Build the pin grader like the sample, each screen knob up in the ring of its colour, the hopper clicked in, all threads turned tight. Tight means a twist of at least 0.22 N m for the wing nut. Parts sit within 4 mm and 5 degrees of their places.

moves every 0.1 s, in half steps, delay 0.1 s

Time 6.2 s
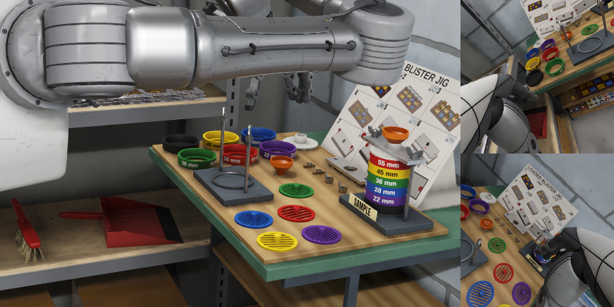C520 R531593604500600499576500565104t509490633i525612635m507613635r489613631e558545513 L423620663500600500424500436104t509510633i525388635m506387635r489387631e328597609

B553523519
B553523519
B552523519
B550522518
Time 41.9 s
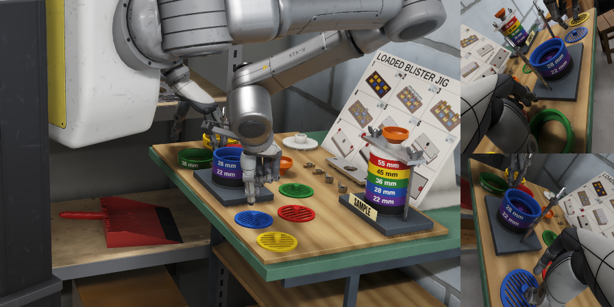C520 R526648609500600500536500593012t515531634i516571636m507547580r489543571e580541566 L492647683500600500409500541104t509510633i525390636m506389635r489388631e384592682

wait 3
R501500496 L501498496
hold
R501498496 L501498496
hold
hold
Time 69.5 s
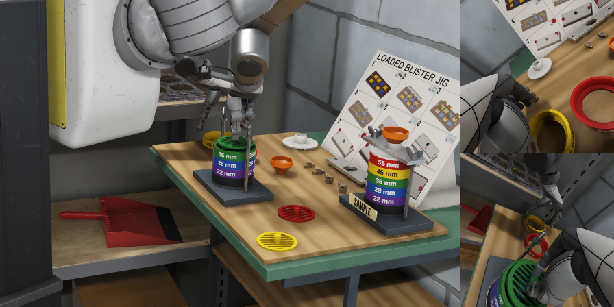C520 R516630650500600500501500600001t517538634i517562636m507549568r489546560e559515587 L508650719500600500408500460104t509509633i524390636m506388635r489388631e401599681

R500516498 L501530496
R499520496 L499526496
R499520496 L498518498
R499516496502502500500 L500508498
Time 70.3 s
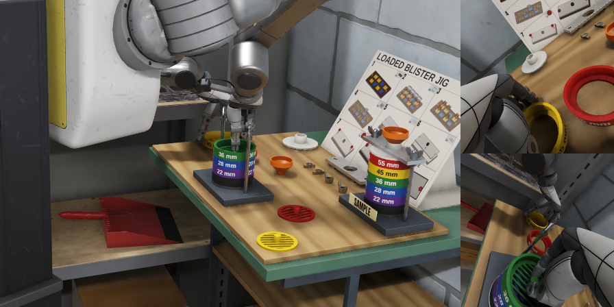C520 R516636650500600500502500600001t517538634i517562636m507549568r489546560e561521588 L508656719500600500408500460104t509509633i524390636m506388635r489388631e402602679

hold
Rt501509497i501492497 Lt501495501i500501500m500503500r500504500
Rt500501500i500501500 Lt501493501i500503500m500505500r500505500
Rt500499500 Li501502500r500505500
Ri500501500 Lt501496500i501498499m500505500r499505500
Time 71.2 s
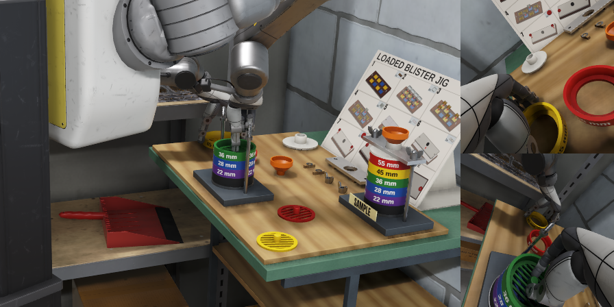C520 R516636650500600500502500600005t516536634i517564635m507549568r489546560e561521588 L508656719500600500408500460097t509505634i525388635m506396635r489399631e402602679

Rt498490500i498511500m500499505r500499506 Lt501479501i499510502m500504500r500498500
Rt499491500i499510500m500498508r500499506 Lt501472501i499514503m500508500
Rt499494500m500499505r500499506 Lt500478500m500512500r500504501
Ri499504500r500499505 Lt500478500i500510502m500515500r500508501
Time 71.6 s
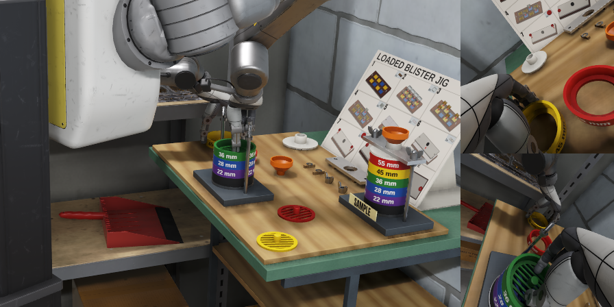C520 R516636650500600500502500600019t515526634i516575635m507547576r489544567e561521588 L508656719500600500408500460088t511498635i525395637m506393635r488396631e402602679

R501498496t500502500i500498500m499500505r500499504 L500488498t499478500
Rt501508499i501494499m499499504r500500501 L500470498t499478500r500506500
R501496496t501518497i502485497m500499500r500500498 L501448496t499477500i499507502
Rt502524493i503478493m500500496r500500497 L499428496t499476500
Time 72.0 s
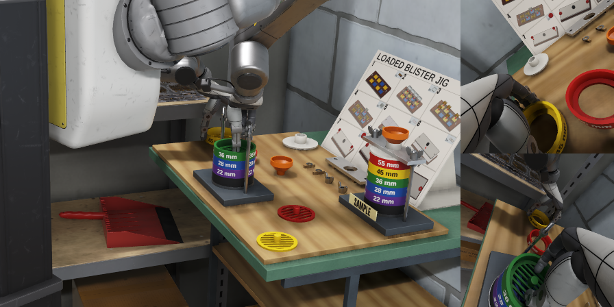C520 R516636650500600500502500600013t515530633i517573635m506547579r489544571e561521588 L508652719500600500408500460087t510499634i525397637m506395635r488399631e401601680

R498486498t502520493i503481494r500500497 L499412496t499476500r501504500
R500470498t501514495i502487496m500500497r500500497 L501400492t499476500m500512500
R510450500500504500500t500509498i501491498m500500497r500500497e487448494 L507394485t499476500
R524436502500512500500t499504499i500495499m500500497r500500497 L515394472t499476499
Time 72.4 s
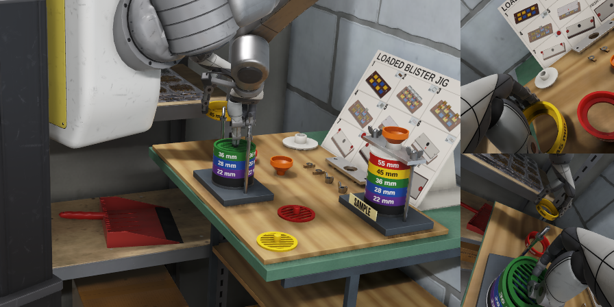C520 R517630651500600500503500600000t517540632i518564633m507547574r489544566e560515587 L509630718500600500409501460088t510499634i525396637m506395635r489399631e400591686

R549440509500520500500t499501500i500498500m500500497r500501497 L524402456500498502500t499476499
R580462517500528500500t499499500i500501500m500500497r500501497 L535414441t498476499
R598484510500534500500t499500500i499500500m500500497 L543432429t498476500
R599500494500536500500t499500501i499500501m500501499r500501499 L550448418t498476500
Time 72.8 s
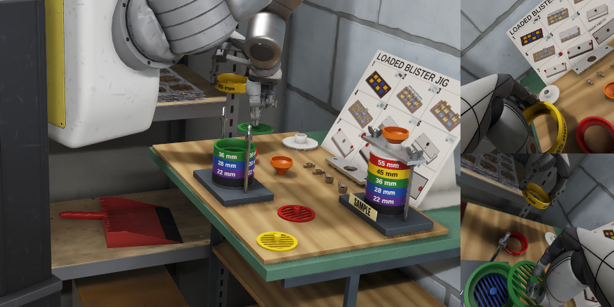C520 R532621653500600500522500597002t517538632i517566634m507547570r489545563e561506581 L515612706500600500409500459088t510499634i525396637m506395636r489399631e408585689

R585512467500536500500t499499501i499501501m500501501r500501501e532514471 L551462412t498476500
R562518440500536500500i500501501m500500503r500500502e534518468 L552470406t498476500m501512500
R539522422500536498500t499495500i500503500m500500504r500499503e534524468 L552474404t498476500
R522524414500538498500t499493501i500504501m500499506r500499506e532528471 L552476404t498476500
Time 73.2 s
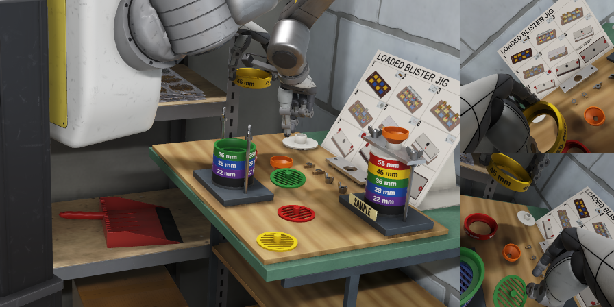C520 R547625643499600500548500588005t516536633i517568635m507547572r489545564e569509573 L527605687500600500409500459088t510500634i525396637m507395636r489399631e421586688

R508526412500538498500t499493501i500504500r500499506e526530480 L550478403t498476500
R498526410498536500500i499503500m500500503r500499506 L546480403t498476500i499507501
R486526408498536500500m500500502 L526480403t497476500
R478526407498538498500m500500502 L491482403t497476500
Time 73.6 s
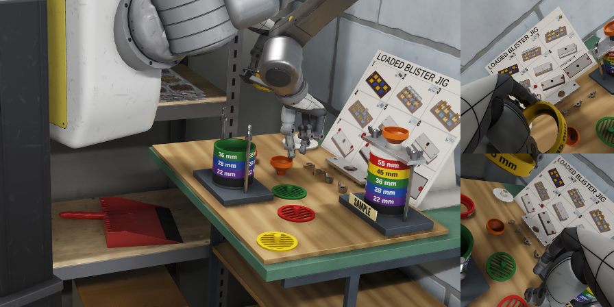C520 R548630626499600500568500573013t515530634i516572635m507547577r489544571e573514569 L536601669500600500409500459088t510500634i525396637m507395636r489399631e434586685

R473526404498538498500m500500502 L453488412498502500500t497475500i499506501
R469528401498536500500m500500502 L423494429t497475500
R470530399498532500500e509556506 L416510446t497476500
R472534399498530500500e507564507 L426534460t497476500
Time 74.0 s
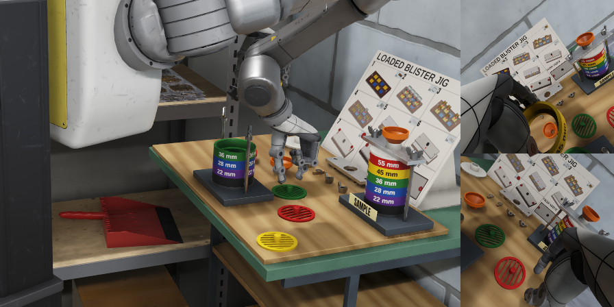C520 R542637602500600500587500549014t515529634i516573635m507546579r489543572e577527569 L522600650501600500409501459087t510499634i525397637m507395636r489399631e433592682

R476538410498522500500e505566507 L450562475t497476500
R479538425 L477586490t497476500
R485534447500502500500 L494592497t497476500e457542480
R491532470 L498582498t497476500e465532481
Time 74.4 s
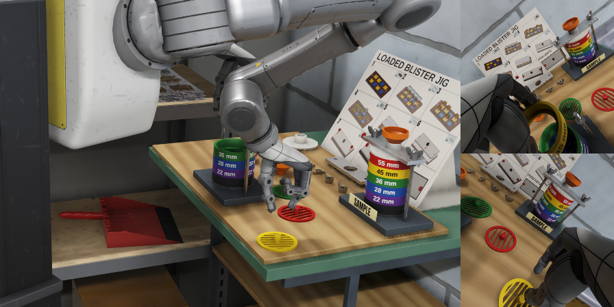C520 R538645587500600500591500540014t515529634i516573635m507546580r489543572e578540569 L516617647500600500409500459087t510499634i525397637m507395636r489399631e423602678

R494522487 L498562500t497476500
R497510495 L496544499t497476500
L496526497t497476500
L498510498t497475500
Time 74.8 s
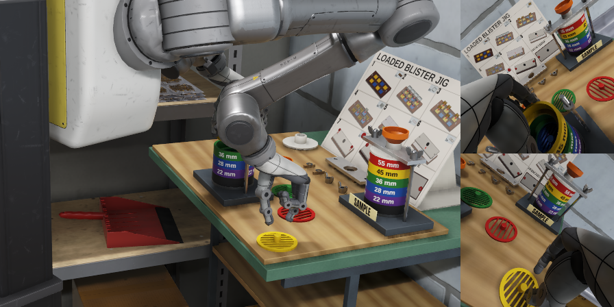C520 R537648585500600500591500541014t515529634i516573635m507546580r489543572e578543570 L516628647500600499409499459087t510500634i525397637m507395636r489399631e419606675

R498498498 Lt496475500i499505501
Lt496476500
Lt496476499
Lt496476499
Lt496476499
L498498500t496476499
Lt496476500
Lt496476500
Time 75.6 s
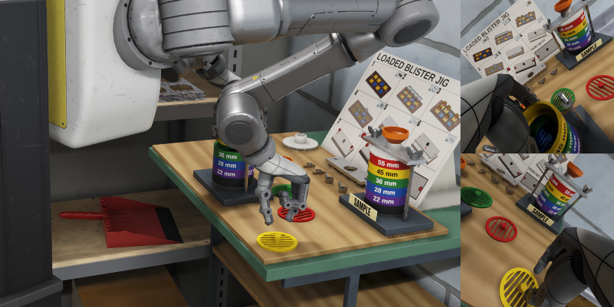C520 R537648585500600500591500541014t515529634i516573635m507546580r489543572e578543570 L516628647500600499409499459088t510499634i525396637m507395636r489399631e418606675

Lt496476500
Lt496476500
R498498502t500501500i500498500 L498494498t496476499
R501496514t501505499i501496499r500500499 L498480498t496476499
R504496533500498500500t501512497i502490497m500501498r500500497 L498462498t496476499
R507494552500494500500t500502500i500499500m499501501r500500499 L498444500502500500500t495476500
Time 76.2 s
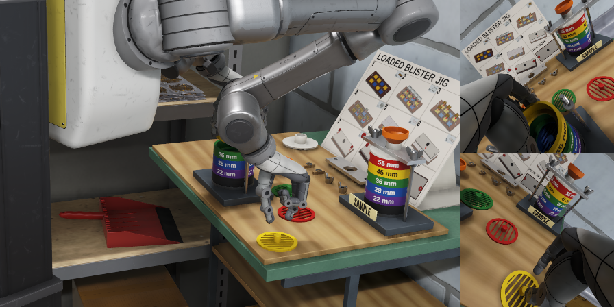C520 R538648589500600500591500541007t516534634i517568634m507547579r489543571e578542571 L516624647500600500409500459088t510499634i525396637m507395636r489399631e420605676

R508492567500492500500t499497501r500500501 L498428502t495476500
R512490581500486500500 L494416511t495476500
R514488592500482500500 L485418526t495476500
R513486598502480500500 L472448554t495476499
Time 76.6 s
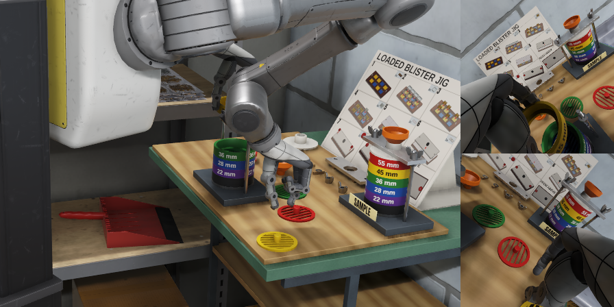C520 R541646606500600499587501550011t515531634i517570635m506547580r489543571e575535574 L515608650500600500409500459088t510499634i525396637m507395636r489399631e424596681

R512486600502480500500 L461480580t495476499e426468529
R512488600502480498500 L455502593t495476499
R515490598502480498500 L455508593t495476500i500505501
R515494594500482500500 L457518590t495476500
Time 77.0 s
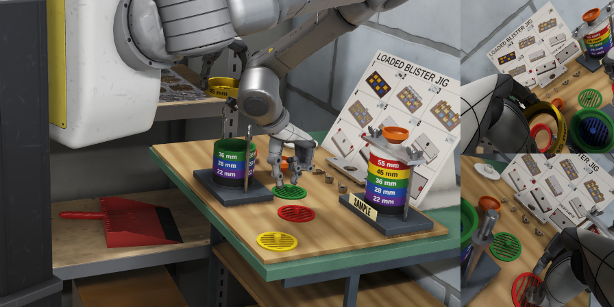C520 R544644628500600500578500562011t515531634i517570635m506547580r489543572e571530579 L506606669499600500409499460088t510499634i525396637m507395636r489399631e406591686

R516496588502484500500e479496525 L460528586t495476500
R513502575502488500500 L464546573t495476500i499505501
R510510559502494500500 L472560556t495476499
R506518536 L484564534t495476499
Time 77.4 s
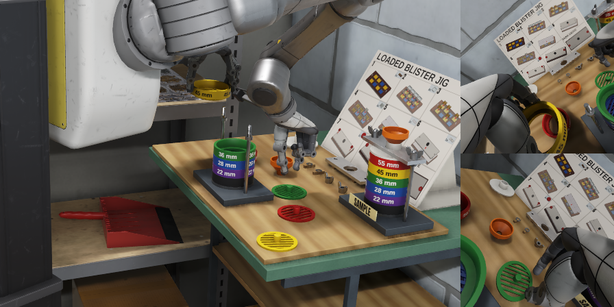C520 R547645646500600499573500569011t515531634i517570635m506547580r489543572e567530584 L498616686499600500409499460088t510499634i525396637m507395636r489399631e391591684

R504520513 L494562513t495476499
R502514500 L498548500t495476499
L499530496t494476500
L498514498t494476500m500513500
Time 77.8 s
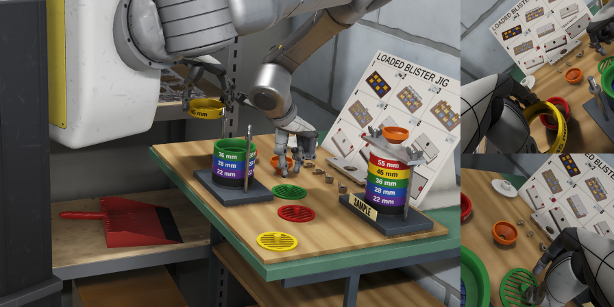C520 R547648648500600500573500569011t515531634i517570635m506547580r489543572e566533585 L497627688499600500409499459088t510499634i525396637m507395636r489398631e388596681

Lt494476500
Lt494476499
L501498496t494476499
Lt494476499
Lt494476500
L501496496t494476500
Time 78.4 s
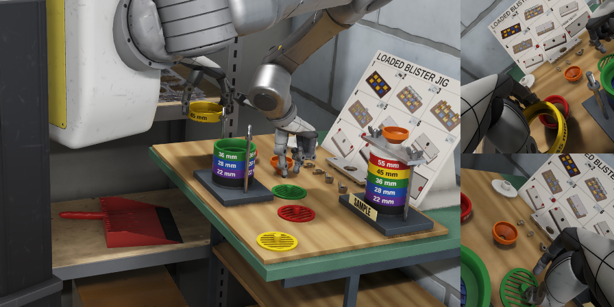C520 R547648648500600500573500569011t515531634i517570635m506547580r489543572e566533585 L497628688499600500409500459088t510499634i525396637m507395636r489399631e388596681

L501496494t494476500
Lt494476499
L501498496t494476499
Lt494476499
Lt494476499
R501504496 Lt494476499
R503516496 Lt494476499
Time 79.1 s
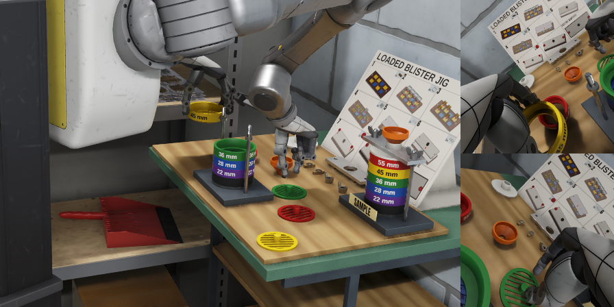C520 R547648648500600500573500569011t515531634i517570635m506547580r489543572e566533585 L498628688499600500409500459088t510499634i525396637m507395636r489399631e388596681

R502526498 Lt494476500
R500532498 Lt494476500m501513500
R500530498 Lt494476500i499504501
R499524496 Lt493476499
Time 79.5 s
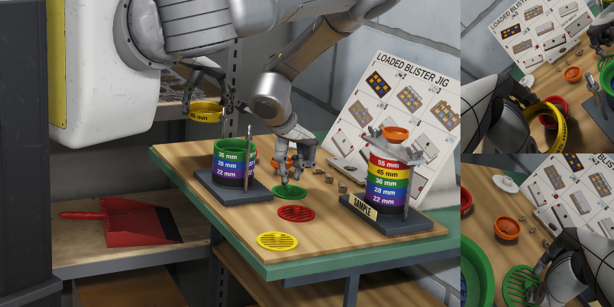C520 R548654648500600500573500569011t515531634i517570635m506547580r489543572e566539586 L498628688499600500409500459088t510499634i525396637m507395636r489399631e388596681

R499514496 Lt493476499
Lt493476499r500505501
R500500498 Lt493476499
Lt493476499
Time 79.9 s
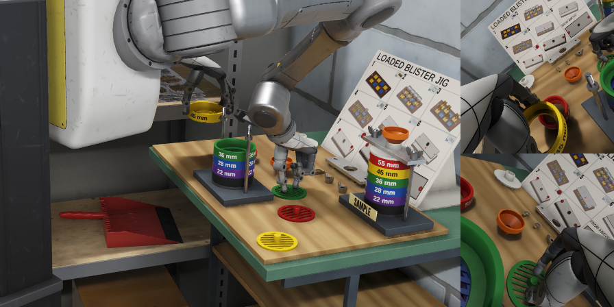C520 R548657648500600500573500569011t515531634i517570635m506547580r489543572e566541587 L498628688500600500409500459088t510499634i525395637m507395636r489398631e388596681

Lt493476499
Rt501505500i500498500 Lt493476499
Rt501506500i500496500 Lt493476499
Rt501506500 Lt493476499
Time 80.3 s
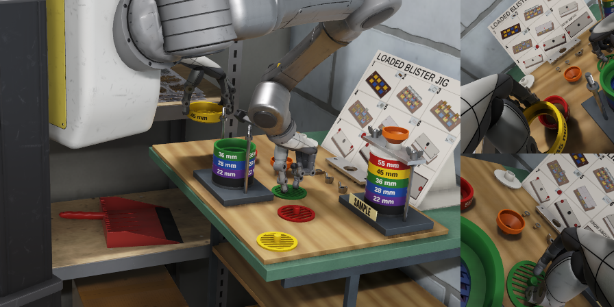C520 R548657648500600500573500569007t516535635i517569635m506547580r489543572e566541587 L498628688499600500409500459088t510499634i525395637m507395636r489398632e388596681

Rt501505500i500496500 Lt493476499
Rt501505500i500496500 Lt493476499
Rt501505500i500496500 Lt493476499
Rt500504499i500497499 Lt493476500
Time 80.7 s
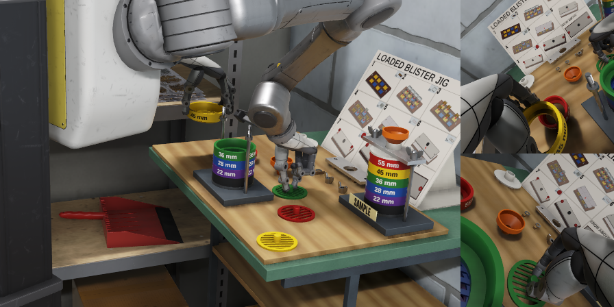C520 R548657648500600500573500569001t517539635i517565636m506547580r489543572e566541587 L498628688499600500409500459088t510499634i525395637m507395636r489398632e388596681

Rt501510496i502491496m500500497r500500497 Lt493476500r501505500
Rt502516494i503485494 Lt493476499
Rt502516493i503484494m500500496r500500497 Lt493475499
R499490496t501516494m500500497r500500497 Lt493475499
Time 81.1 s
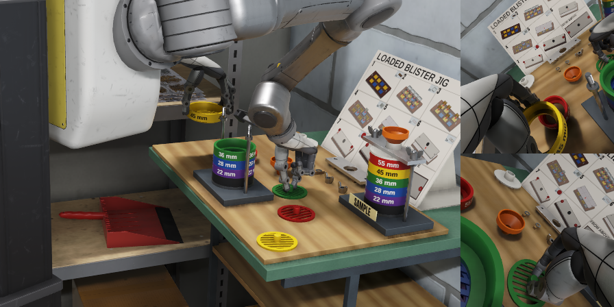C520 R548657648500600500573500569000t517540634i518564635m506548578r489543569e566541587 L498628688499600500409500459088t510499634i525395637m508395636r489399631e388596681

R499472496500498500500t501515494m500500497r500500497 Lt493476499r500506501
R500452498500496500500t501515495m500500497r500500497 Lt493476499
R498436498500494500500t501515495m500500497r500500497 Lt493476499
R492424497500490500500t501515495m500500497r500501497 Lt493475499r500505500
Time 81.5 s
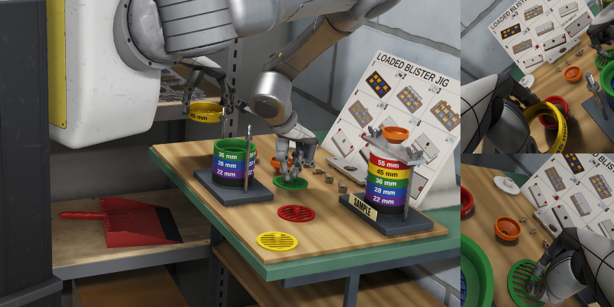C520 R548650648500600500571500570000t517540634i518564635m506548574r489543565e566536585 L498628688499600500409500459088t510499634i525395637m508395636r489399632e388596681

R484410497500484500500t501516495m500500497r500501497 Lt493475499
R472406499500482500500t501516495m500500497r500501497e492420486 Lt493475499
R458408498500480500500t501516495m500500497r500501498 Lt493475499
R439422499498480502500t501516494m500500497 Lt493475499
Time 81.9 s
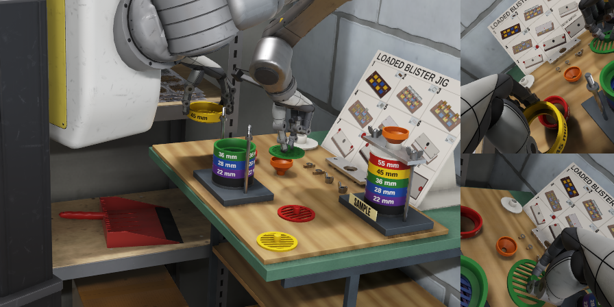C520 R543631648501600501563499578000t517540634i518564635m507548571r489545562e566521582 L498628688499600500409500459088t510499634i525395637m508395636r489399632e388596681

R423442500498480502500t501516494m500501497r500502499 Lt493475499
R413466500500482500500t502516494 Lt493475499
R408486502500484500500t501515494 Lt493475499
R421510500500488502500t501515494 Lt493475499
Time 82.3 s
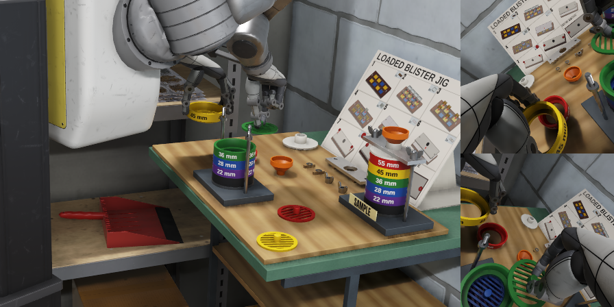C520 R523620649501600500549500587000t517540634i518564635m507549567r489547560e559510586 L497628688499600500409500459088t510499634i525395637m508395636r489399632e388596681

R447532499500492502500t502515494 Lt493475499
R474542497t502515495 Lt493475499
R491536496t502515495 Lt493475499i499504501
R499522496t502515495 Lt493475499m500513500
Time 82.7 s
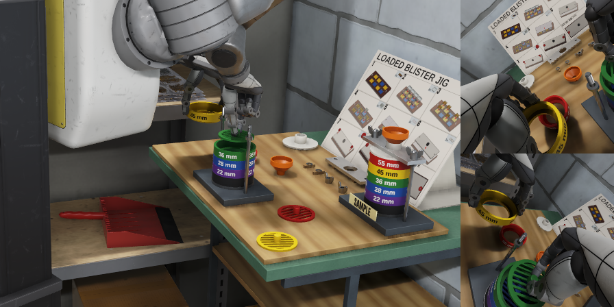C520 R516628650500600499546501589000t517540634i518564635m507549567r489547560e556517592 L498628688499600500409500459088t510499634i525395637m508395636r489399632e388596681

Rt502516495 Lt493475499
R499500496t502516495 Lt493475499
Rt502516495 Lt493476499
Rt502515494 Lt493476499
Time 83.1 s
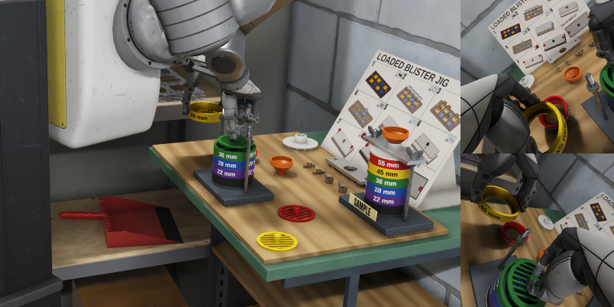C520 R516629649500600500546500589000t517540634i518564635m507549567r489547560e556518592 L498628688500600500409500459088t510499634i525395637m507395636r489398632e388596681

R500500498t502515494 Lt493475499
R498502498t502515494 Lt493475499
R498506498t502515495 Lt493475499
R499514496t502515495 Lt493475499r501506500
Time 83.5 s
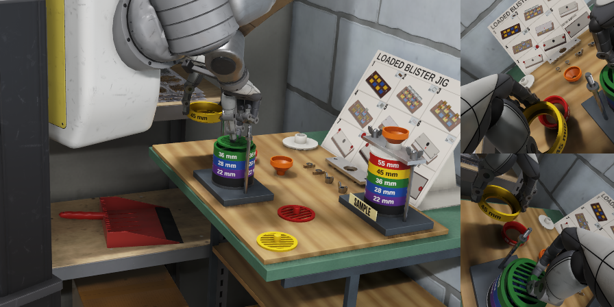C520 R515630650500600500546501589000t517540634i518564635m507549567r489547560e556519592 L498628688499600500409500459088t510499634i525395637m507395636r489399632e388596681

R501518496t502515495 Lt493475499
R501520496t502516495 Lt493475499
R501518496t502516495e497514508 Lt493475499
R500514498502498498500t502516495 Lt493475499
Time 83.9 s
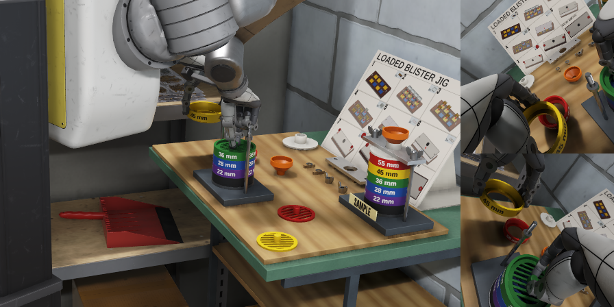C520 R516635649500600500546501589000t517540634i518564635m507549567r489547560e555522594 L498628688499600500409500459088t510499634i525395637m507395636r489399631e388596681

R498510498t502515494 Lt493475499
R499504496500500500500 Lt493475499
Lt493475499
Lt493475499
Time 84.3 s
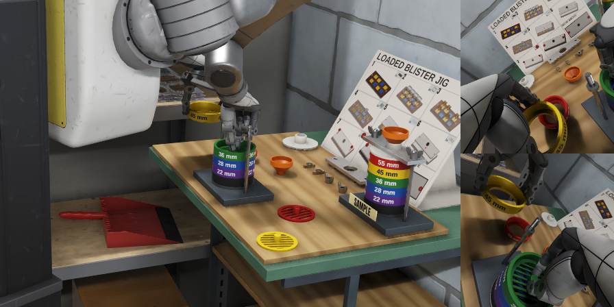C520 R516636649500600500546500589000t517540634i518564635m507549567r489547560e555523594 L498628688499600500409500459088t510499634i525395637m507395636r489399631e388596680

Lt493475499
Rt501508498i501492498 Lt493475499
R500496498t500501500i500500501 Lt493475499
R500494498t500499500i500501500 Lt493475499
Lt493475499
R499496496t500499499i500500499 Lt493475499
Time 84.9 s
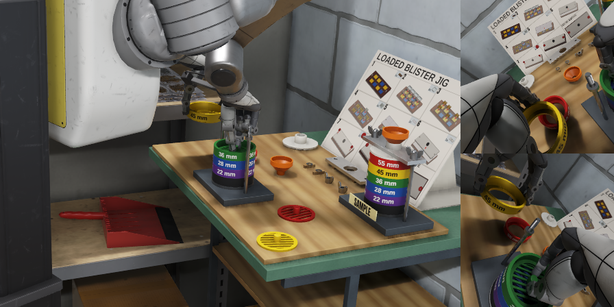C520 R516636650500600500546500589003t517538634i518566635m507549567r489547560e555523594 L498628688499600500409500459088t510499634i525395637m507395636r489399631e388596680

Ri500501500 Lt492475499
Rt499495500i500505500m500500501 Lt492475499
Rt498492500i499507500m500500502r500498505 Lt492475499
Rm500498507r500497507 Lt492475499
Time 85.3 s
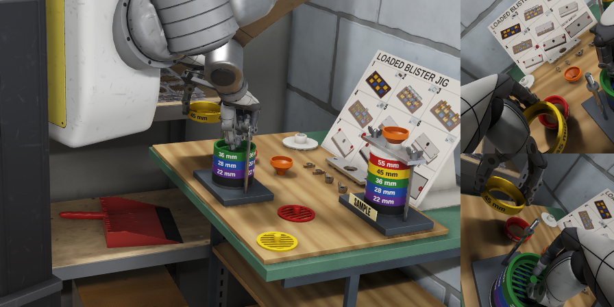C520 R515635649500600500546500589009t516534634i517570635m507549568r489546561e555523594 L498628688500600500409500459088t510499634i525395637m507395636r489399631e388596680

Ri499502500m500500506r500497507 Lt492475499
Rm500497507r500499506 Lt492475499
R501490496m500498505r500500504 Lt492475499
R501472496m500499504r500500503 Lt492475499
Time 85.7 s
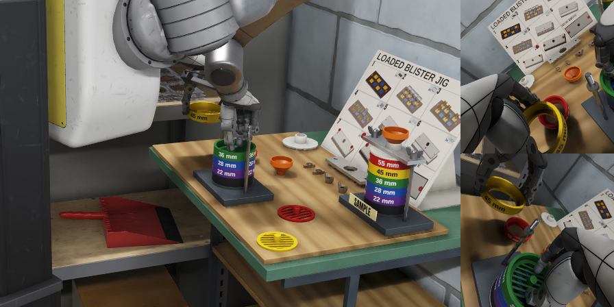C520 R516635649500600500546500589013t515530634i517573635m507546576r489544570e555522594 L498628688499600500409500459088t510499634i525395637m507395636r489399631e388596680

R499450496500502500500 Lt492475499
R499430492500508500500m500501502 Lt492475499
R498418479500512500500m500501502 L501488496t492475499
R493412462500516500500 L501472496t492475499
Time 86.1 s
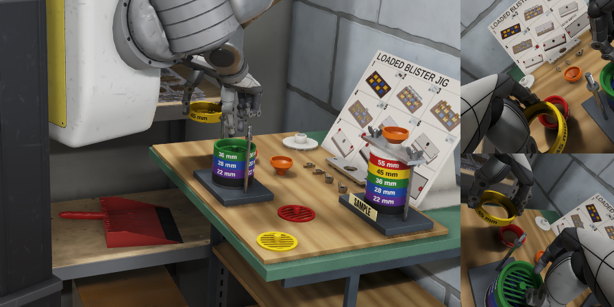C520 R515621648500600500550500586014t515530634i517573635m507546579r489543571e555511590 L498627688500600500409500459088t510499634i525395637m507395636r489399631e388596681

R487432439500522500500e492444478 L501452492t492475499
R481470413500524500500m500500501e489470492 L505434483t492475499
R480506399498526500500e492502509 L514424468t492475499
R482532397498526500500e491530525 L525424450t492475499
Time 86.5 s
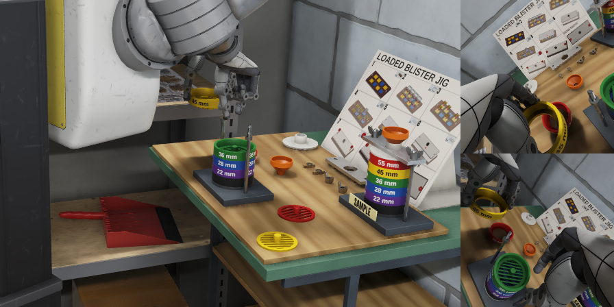C520 R512612634500600501563499578014t515530634i517573635m507547580r489543571e554503587 L498616686500600500409500459088t510499634i525395637m507395636r489399631e390592683

R490548401498528500500e494548531 L533432431500500500500t492475499
R501552403498528500500e499560528 L537444419t492475499
R517552406498528500500e511564516 L540454412t492475499
R536552411498526500500e526562501 L541464406t492475499
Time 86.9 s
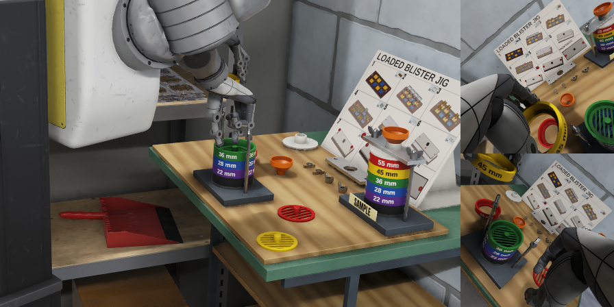C520 R512623611500600501579500562014t515530634i517573635m507547580r489543571e554515593 L506602669500600500409500459088t510499634i525395637m507395636r489399631e409589687

R555552419498526500500e540560483 L542468404t492475499
R568550427500524500500e551552467 L542470404t492475499
R571550434500522500500e555546457 L535498421t492475499r500506501
R568548437498520498500e555538455 L521548453t492475499
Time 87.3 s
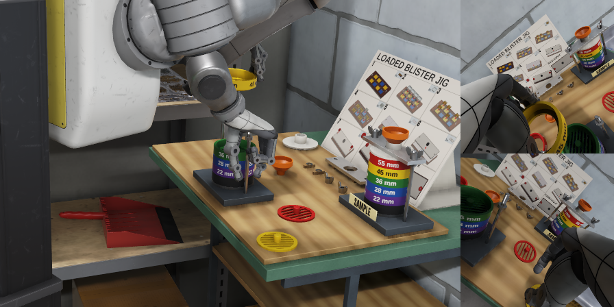C520 R526635595499600501589500546014t515530634i517573635m507547580r489543571e564527587 L515598649500600501409500459088t510499634i525395637m507395636r489399631e429590684

R559548446498514498500e546536458 L508584479t492475499
R547546456e535534464 L499596494t492475499r500505500
R530540469 L496590499t492475499
R515532482 L496578499t492475499
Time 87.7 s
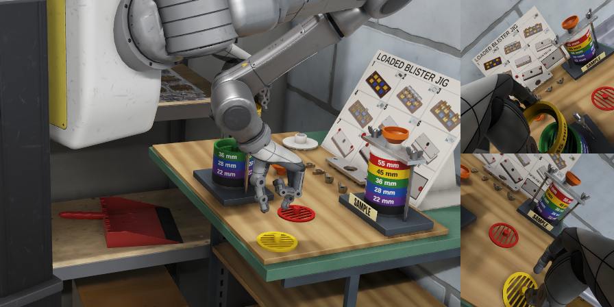C520 R536645586500600500591500541014t515530634i517573635m507547580r489543571e572535579 L516617647499600500409500459088t510499634i525395637m507395636r489399632e423600679

R505522493 L498558498t492475499
R500510498 L498542498t492475499r501506501
L498524500t492475499
L498508500t492475499
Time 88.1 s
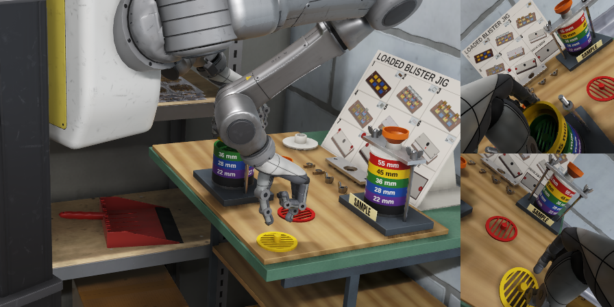C520 R537648585500600500591500541014t515530634i517573635m507547580r489543571e572538579 L516628647500600500409500459088t510499634i525395637m507395636r489398632e419605676

L498500498t492475499r500505500
Lt492475499
Lt492475499
Lt492475499
Lt492475499
L498498500t492475499
Lt492475499
